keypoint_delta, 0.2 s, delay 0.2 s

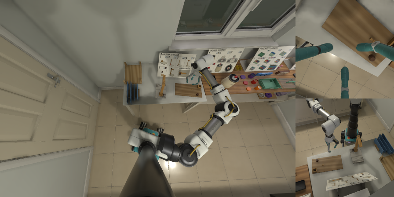R 431 871 517, 0 100 -1, 100 0 4, 50, tips 0 -32 200, 27 16 199, -27 16 200. Base. Camera 1133, 0 93 36, 100 0 0

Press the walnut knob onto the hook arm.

R595565482507501501498500502t500500500i500500500m500500499
